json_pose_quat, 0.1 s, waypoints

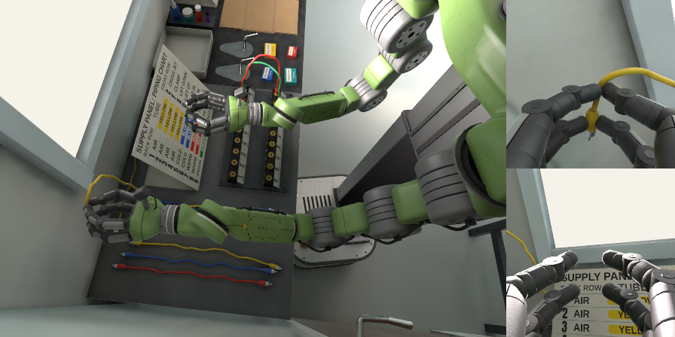R 559 -114 1095, 99 -2 10, -1 -100 -10, 22, tips 19 -19 147, 18 19 147, -18 19 147, -18 -19 147. L 759 152 1145, 99 -14 -3, -14 -90 -42, 0, tips 19 16 145, 18 2 143, -18 -9 144, -18 12 146. Base. Camera 460 336 1776, -6 -38 -92, -100 9 3
{"right": {"position": [0.559, -0.114, 1.095], "rotation": [0.030, -0.669, 0.040, -0.742], "gripper": 0.022, "thumb": [0.019, -0.019, 0.147], "index": [0.018, 0.019, 0.147], "middle": [-0.018, 0.019, 0.147], "ring": [-0.018, -0.019, 0.147]}, "left": {"position": [0.759, 0.152, 1.145], "rotation": [0.099, -0.687, 0.203, -0.691], "gripper": 0.000, "thumb": [0.019, 0.016, 0.145], "index": [0.018, 0.002, 0.143], "middle": [-0.018, -0.009, 0.144], "ring": [-0.018, 0.012, 0.146]}, "base": [0.000, 0.000, 0.000]}

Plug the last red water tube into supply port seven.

{"right": {"rotation": [0.028, -0.666, 0.037, -0.744], "gripper": 0.023, "thumb": [0.019, -0.020, 0.147], "ring": [-0.018, -0.020, 0.147]}, "left": {"position": [0.758, 0.150, 1.145], "thumb": [0.019, -0.016, 0.127], "index": [0.018, 0.040, 0.109], "middle": [-0.018, 0.033, 0.113], "ring": [-0.018, -0.035, 0.111]}}
